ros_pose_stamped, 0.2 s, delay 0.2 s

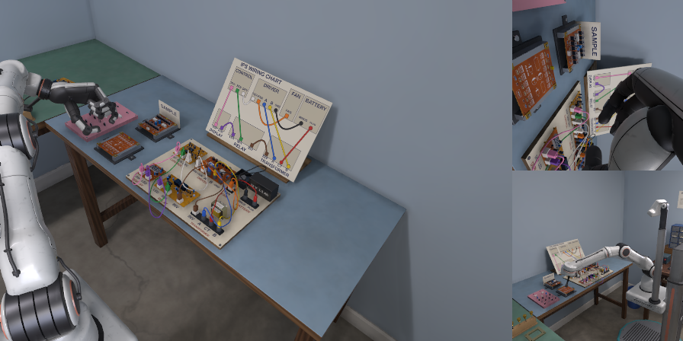R 510 461 975, 13 -80 -59, 99 14 3, 22, tips 23 36 155, 24 97 156, 9 62 105, -14 57 94, -30 55 85. Base. Camera 10 -487 1719, 62 42 -66, 63 -77 11
pose: {position: {x: 0.5099, y: 0.4611, z: 0.9746}, orientation: {x: 0.590, y: 0.668, z: -0.287, w: 0.352}}
gripper: {position: 0.0224}
thumb: {thumb_x: 0.0234, thumb_y: 0.0358, thumb_z: 0.1545}
index: {index_x: 0.0237, index_y: 0.0972, index_z: 0.1563}
middle: {middle_x: 0.0091, middle_y: 0.0620, middle_z: 0.1050}
ring: {ring_x: -0.0137, ring_y: 0.0575, ring_z: 0.0937}
little: {little_x: -0.0301, little_y: 0.0552, little_z: 0.0847}
base: {forward: 0.0000, left: 0.0000, turn_left: 0.000}

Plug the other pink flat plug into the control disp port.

pose: {position: {x: 0.4281, y: 0.4975, z: 0.9814}, orientation: {x: 0.590, y: 0.666, z: -0.293, w: 0.350}}
thumb: {thumb_x: 0.0235, thumb_y: 0.0359, thumb_z: 0.1545}
index: {index_x: 0.0232, index_y: 0.0975, index_z: 0.1563}
middle: {middle_x: 0.0091, middle_y: 0.0620, middle_z: 0.1051}
ring: {ring_x: -0.0138, ring_y: 0.0576, ring_z: 0.0931}
little: {little_x: -0.0297, little_y: 0.0552, little_z: 0.0843}
